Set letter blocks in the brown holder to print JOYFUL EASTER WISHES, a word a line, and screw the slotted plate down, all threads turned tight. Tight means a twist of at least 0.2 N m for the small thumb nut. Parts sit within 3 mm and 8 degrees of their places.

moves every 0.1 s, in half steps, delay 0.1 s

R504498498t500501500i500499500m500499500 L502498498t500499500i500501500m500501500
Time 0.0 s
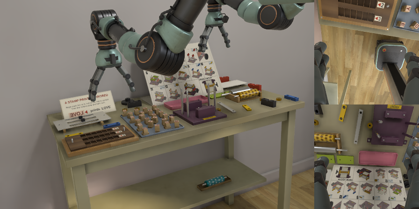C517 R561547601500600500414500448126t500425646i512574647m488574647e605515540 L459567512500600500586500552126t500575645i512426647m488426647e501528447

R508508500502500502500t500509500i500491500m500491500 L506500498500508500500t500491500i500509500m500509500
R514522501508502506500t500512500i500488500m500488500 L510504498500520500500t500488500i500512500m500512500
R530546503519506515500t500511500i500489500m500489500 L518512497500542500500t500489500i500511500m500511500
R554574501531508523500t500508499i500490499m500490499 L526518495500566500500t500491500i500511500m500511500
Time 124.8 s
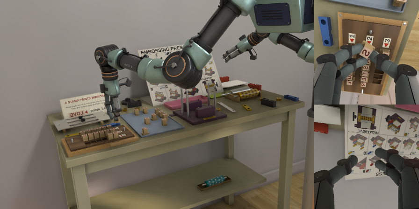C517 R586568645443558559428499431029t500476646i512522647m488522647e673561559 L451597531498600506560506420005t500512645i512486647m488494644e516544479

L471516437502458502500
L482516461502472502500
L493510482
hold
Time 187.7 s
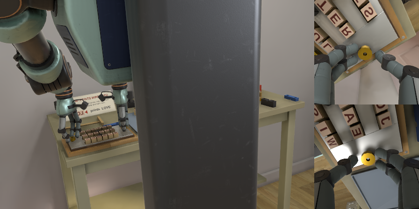C517 R461607539500600499468501595029t500476646i512522647m488522647e507535475 L415607518501600499495499400028t500523646i512478646m488478646e433533441

R504498498500388500500 L504496496500388500500
R504498500500388500500 L504498498500388500500
R502496500500384500500 L504498498500386500500
R502496498500386502500 L502496498500388502500
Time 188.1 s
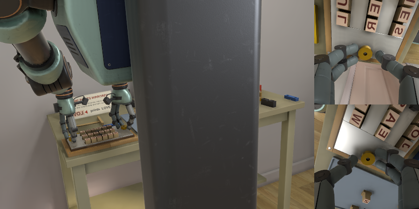C517 R462607539501600500408501540029t500476646i512522647m488522647e507535475 L416607518501600500570499429028t500523646i512478646m488478646e433534441

R502498498500386500500 L502496498500386502500
R502498498500386500500 L502498498500384500500
R500496498500386500500 L500498498502386500500
R500498498500388500500 L500496500500390500500
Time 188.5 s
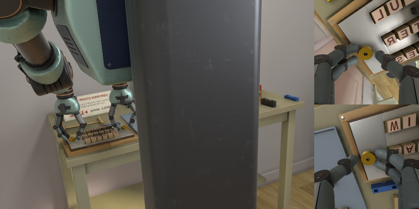C517 R462607539500600500409500458029t500476646i512522647m488522647e507534476 L416607518501600500600499506028t500523646i512478646m488478646e434534441

R500498498500388500500 L500498498500388500500
R500498498500388500500 L500498498500388500500
R500498498500388500500 L500498498500388500500
R500498498500386500500 L500498498500388502500
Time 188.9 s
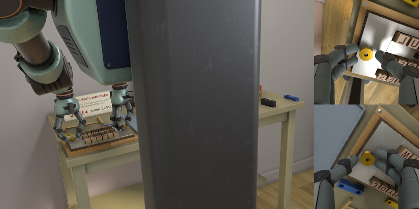C517 R461608540501600500472500404029t500476646i512522647m488522647e507534476 L416607519500600500562499578028t500523646i512478646m488478646e433533442

R500498496500390500500 L500500496500390502500
R500498496500422502500 L500498496500422500500
R502498496500464502500 L500496496500464500500
hold
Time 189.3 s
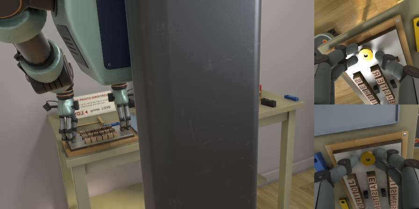C517 R461608540500600500537500407029t500476646i512522647m488522647e507534476 L415608519499600500501500600028t500523646i512478646m488478646e433533442

L502498496
Rt500503500i500497500m500497500 Lt500498500i500501500m500501500
R502498496500506500500t500506500i500494500m500494500 L502498496500506500500t500495500i500504500m500504500
R502496496502514498500 L504498496500514498500t500495500
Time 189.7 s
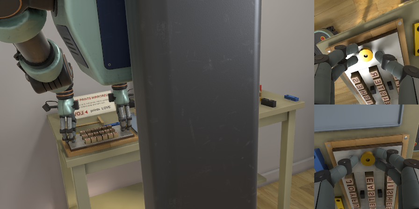C517 R461608540500600500536500407024t500479646i512520647m488520647e507534476 L415608519499600500501500600026t500521646i512479646m488479646e433532442

R502496498502518498500t500506500i500494500m500494500 L504498498500518498500t500495500i500504500m500504500
R502496498500520500500t500504499i500497499m500497499 L502498496500520500500t500496500i500504500m500504500
R504496498500548502500t500508497i500495498m500494498 L502498496502548500500t500499499i500504500m500504500
R504498498500588500500t500511495i500492496m500491496 L504496496500588500500t500498499i500501500m500500501
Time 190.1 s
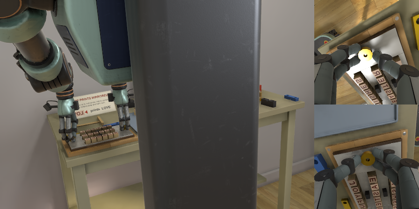C517 R461608540500600500515500401017t500483646i512517647m488517647e507534476 L416608519500600500523500597018t500518646i512482647m488483646e433532442

R504498496500612500500i500492497 L504496494500610500500t500493498i500503499m500502499
R504496496500616500500t500511496i500491497m500490497 L502498494500614500500t500490497i500504498m500503498
R504496496500618500500 L502498494500618500500i500506498m500505498
R504496496500616500500 L502496494500618500500t500491497i500506498m500506498
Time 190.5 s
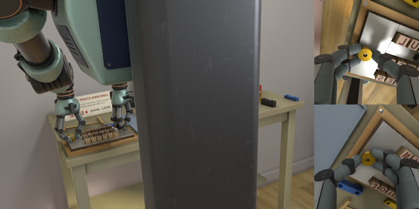C517 R461608540500600500436500423015t500484645i512516646m488516647e507534476 L416608519500600500588500548016t500516645i512483646m488483646e433533442

R504496496500616500500 L502498494500616500500t500491496i500507497
R504496494500616500500 L500498494500616500500t500490496m500507498
R502496494500620500500 L500496494500620500500
R502496494500620500500 L500496494502620500500i500507498
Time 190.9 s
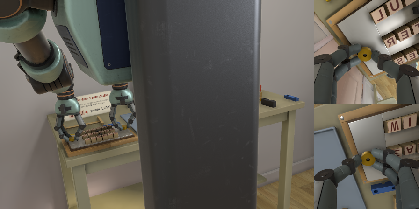C517 R462608539500600499400500500015t500484645i512516646m488516647e508534476 L416608518500600499593500463016t500516645i512483646m488483646e434533442

R502496494500616500500 L500496494502616500500
R502496494500618500500 L500496496500618500500
R500496496500618500500 L500498496500618500500t500493497i500506498m500505498
R500496496500616500500 L500496496500616500500t500494498i500505499
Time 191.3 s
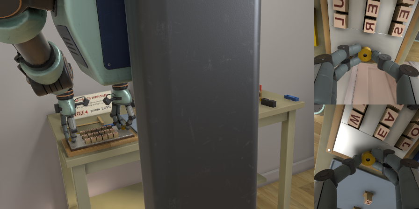C517 R461608539500600499435500576015t500484646i512516646m488516647e508535475 L416608518500600500532500405016t500516645i512483646m488483646e434534441

R500496496500616500500 L500496496500618500500
R500496496500616500500 L500498496500616500500
R500496496500620500500 L500498498500618500500
R500496498500616500500 L500496498500616500500
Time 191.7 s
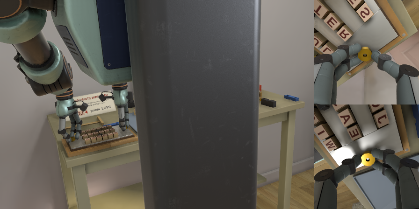C517 R461608539499600500517501599015t500483646i512516646m488516647e508535475 L415608518500600500448500415016t500516645i512483646m488483646e433534441

R500496498500616500500 L502496496500616500500
R500496498500612500500 L502498498500612500500
R502496498502614500500 L502498498500614500500
R502496498502614500500 L502496498500616500500t500492497i500506498
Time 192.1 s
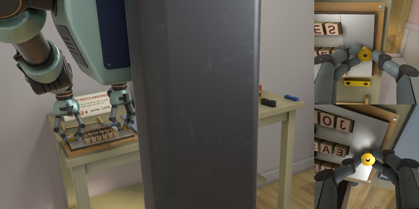C517 R461608539500600500585500552015t500483646i512516646m488516647e507535475 L415608518500600500402500483016t500516645i512483646m488483646e433533442

R502496500500618500500 L502496498500618500500t500491496i500507497m500506498
R502496500500616500500 L504498496500616500500t500492497i500506498m500505499
R502496500500618500500 L504498496500618500500t500493498i500505498m500504499
R504496498500616500500 L504496496500616500500
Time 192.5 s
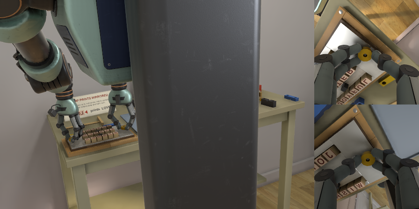C517 R461608539500600500595500469015t500483646i512516646m488516647e507534476 L415608519500600500423500564016t500516645i512483646m488483646e433532442

R504496498500588500500 L504496496500588500500t500492497m500505498
R504496498500542500500 L502498496500542500500t500491496i500506498
Lt500490496m500506498
hold
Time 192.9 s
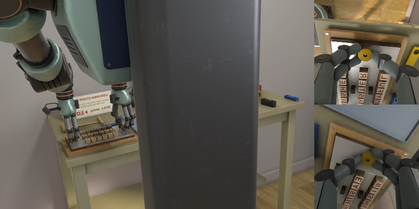C517 R461608540500600500575500434015t500483646i512516646m488516647e507534476 L415608519500600500455500589016t500516645i512483646m488483646e433532443

R502496496 Li500507497
L502496494
Rt500508497i500494498m500493498 Lt500493498i500505499m500504499
R502496496500492500500t500502499i500498499m500498499 L502496494502492500500t500498500i500501500m500501500
R502496496502476500500t500499500i500501500m500501500 L502494494500476500500t500501500i500499500m500499500
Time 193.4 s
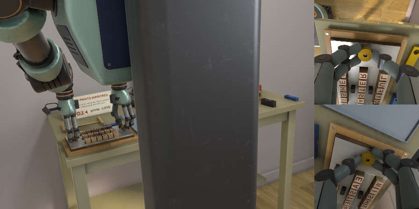C517 R461608540500600500577500436016t500483646i512516647m488516647e507534476 L415608519500600500452500588017t500517646i512483646m488483646e433533442

R502494496502440500500t500498500i500502500m500502500 L500494494500438500500t500502500i500497500m500498500
R502494496500404500500t500497500i500503500m500504500 L500494496500404500500t500503499i500496500m500496500
R502496494500390500500t500495500i500504500m500505500 L500496494500390500500i500496500
R502496494500388500500i500504500 L500496496500388500500i500498500m500498500
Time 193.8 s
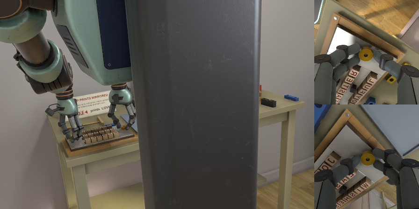C517 R461607539500600501600500491023t500479646i512519647m488520647e507534475 L415608519500600500410500544023t500520645i512480646m488480646e433533442

R502498494500386500500 L500496494500388500500t500502500
R502496496500386500500 L500496496500388500500t500502500i500499500m500499500
R504498496500388500500 L502496494500386500500
R504498496500386500500 L502496496500386500500
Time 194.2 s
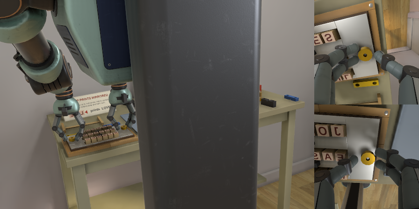C517 R461607539500600500573500568028t500477646i512522647m488522647e507535475 L415607518500600500407500463026t500522645i512479646m488479646e433533441

R504498496500386500500 L504498496500386500500
R504496496500388500500 L504496496500388500500
R504496496500386500500 L504496494500386500500
R504498498500388500500 L502498496500388500500
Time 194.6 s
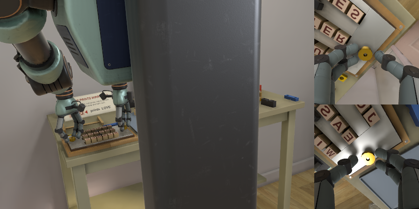C517 R461607539500600500498500600028t500477646i512522647m488522647e508535475 L416607518500600500465500406027t500522645i512478646m488479646e434534441

R504498498500386500500 L502498496500386500500
R504496498500386500500 L502496498500386500500
R502496498500388500500 L504498498500388500500
R502498498500386500500 L504498498500386500500
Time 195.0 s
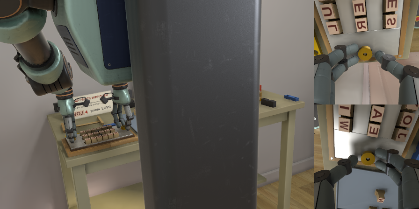C517 R461608539500600500423500564029t500477646i512522647m488522647e508535475 L416607518500600500547500412027t500523645i512478646m488479646e433534441

R502498500500388500500 L504496498500388500500
R504496500500388500500 L502496498500388500500
R502496498500388500500 L502496498500388500500
R502498496500388500500 L502498498500388500500
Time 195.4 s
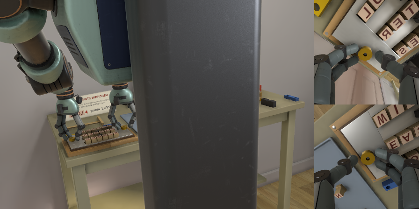C517 R462608539500600500401500486029t500477646i512522647m488522647e508535476 L416607518501600500597499476027t500523645i512478646m488479646e433533442

R500498498500386500500 L502498498500388500500
R500498498500386500500 L500496498500386500500
R500496498500388500500 L500496498500386502500
R500496498500386500500 L500498498500386502500
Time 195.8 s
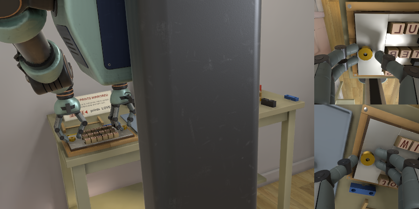C517 R461608540501600500444500417029t500477646i512522647m488522647e507534476 L416607519500600500582500557027t500523645i512478646m488479646e433533442

R500496498500386500500 L500498498500386500500
R500498498500388500500 L498498498500388500500
R500500496500388500500 L498500496500388500500
R500500496500426500500 L500500494500426500500
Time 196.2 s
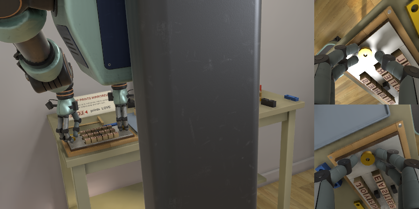C517 R461608540501600500524500403029t500477646i512522647m488522647e507533476 L416608519500600500514500599027t500523645i512478646m488479646e433532442

R502498496500468502500 L502498496500468500500
hold
R504498496500500500500
hold
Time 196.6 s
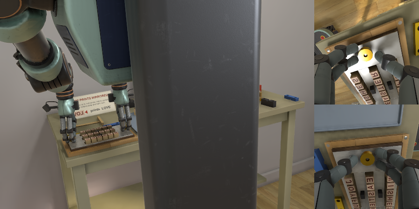C517 R461608540500600500537500407029t500477646i512522647m488522647e507534476 L416608519500600500500500600027t500523645i512478646m488479646e433532442

hold
hold
R502496498502508500500t500506500i500495500m500494500 L502496496500508500500t500496500i500504500m500504500
R502496498502516500500 L502496496500516500500
R502498496500518500500t500506500i500495500m500494500 L502498496502518500500t500496500m500504500
